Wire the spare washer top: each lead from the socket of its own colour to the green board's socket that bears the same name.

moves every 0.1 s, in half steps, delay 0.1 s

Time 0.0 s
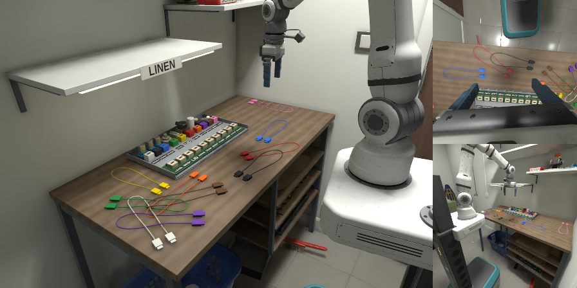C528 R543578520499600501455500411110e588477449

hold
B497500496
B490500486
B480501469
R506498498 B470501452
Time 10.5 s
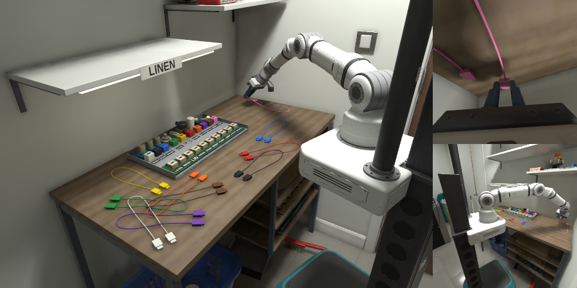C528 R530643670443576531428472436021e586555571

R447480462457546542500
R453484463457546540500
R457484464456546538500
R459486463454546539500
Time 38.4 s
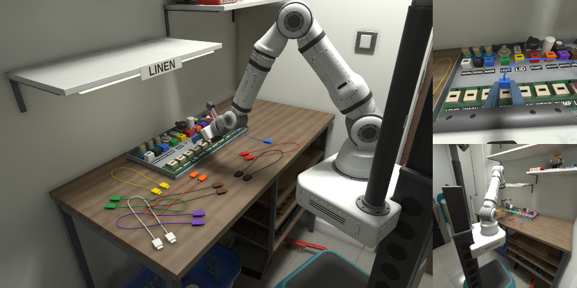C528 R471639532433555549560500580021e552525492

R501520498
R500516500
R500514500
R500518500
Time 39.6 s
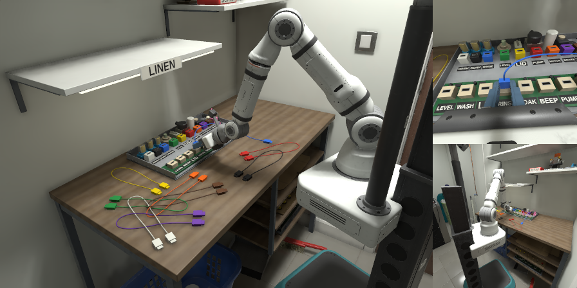C528 R471645532432554550560500580020e548528493

hold
hold
R502496499500500500510
hold
hold
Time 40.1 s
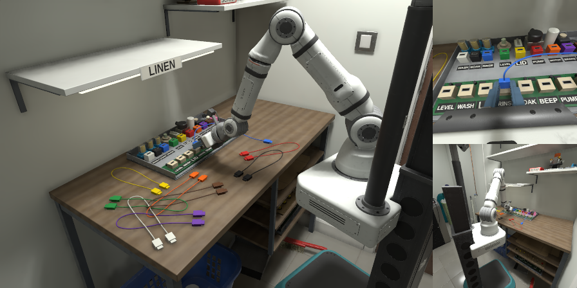C528 R471645532433556549559500580020e548528493

hold
hold
hold
R507492496
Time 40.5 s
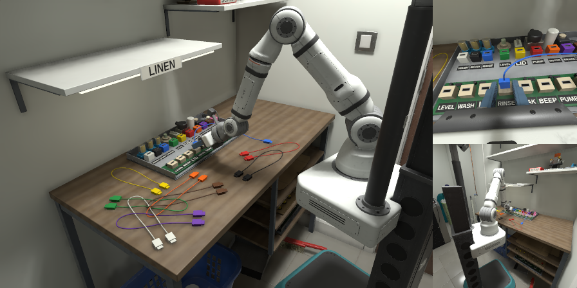C528 R471644532433555549559500580030e548528493

R519478487500498500500
R531460477501496502500
R541440468501496504500
R551428482502504508500
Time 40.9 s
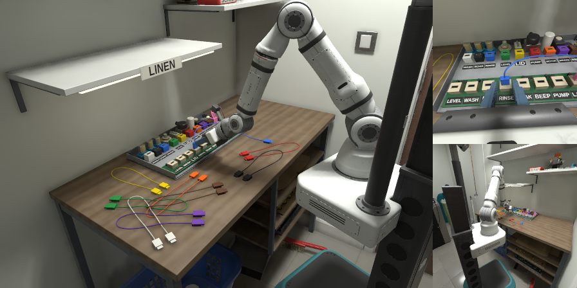C528 R477636527431554548558501582030e557521490

R565422512499520513500
R575436540498538515500
R582462553496556516500
R580486553494568516500
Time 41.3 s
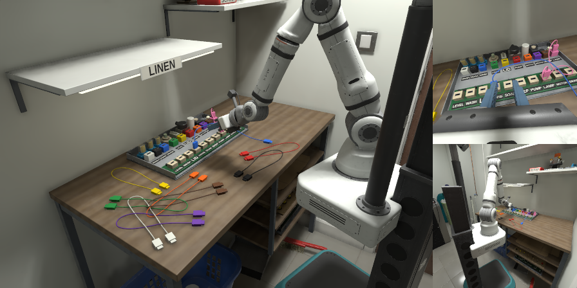C528 R493623533440548564576509564030e570513486

R577498548494574516500
R573502541495576514500
R571506533496576509500
R567510526496576509500
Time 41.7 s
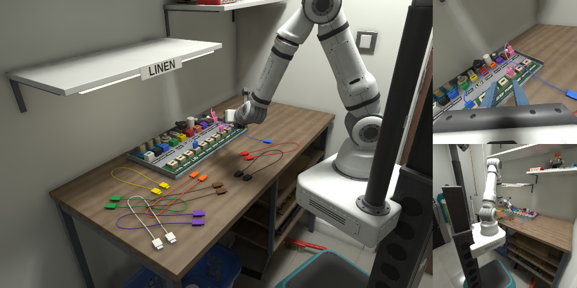C528 R507623541471547583596520522030e568513485

R563512519494574510500
R561516511494574508500
R559518505493576506500
R554522500493576506500
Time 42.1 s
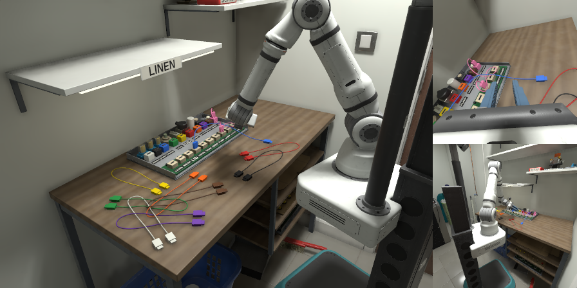C528 R521625545515550585591526469030e562517486

R552524494491574504500
R551524491488574503500
R549524489488574503500
R547526492488572501500
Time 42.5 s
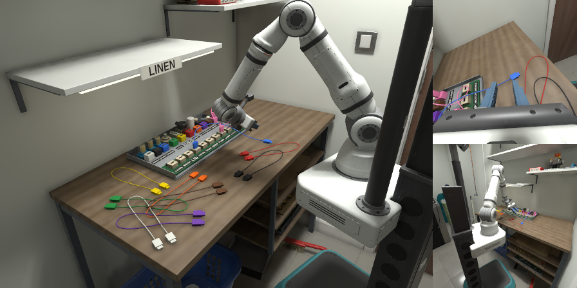C528 R533631543559558556554524419030e553524494

R546526494485572500500
R544524503484572500500
R541518514484572502500
R536512528483572507500
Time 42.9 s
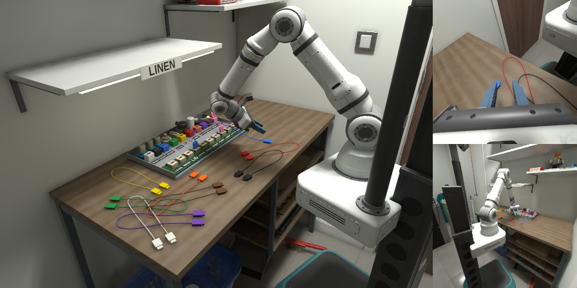C528 R541636543576562518511514402030e551529504

R530508542484570510500
R522514550488562509500
R516524552491548506500
R511534541492530502500
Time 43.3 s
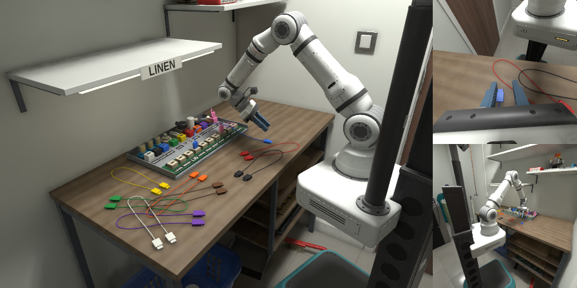C528 R547639554569566471459502409030e557536526

R507538519493512498500
R503530503
R499514498
R500502500
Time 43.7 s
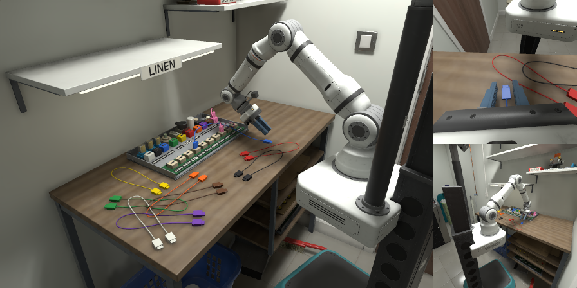C528 R548645556568565465454500411030e556542532

hold
hold
R498520501
R496540501
R496546501
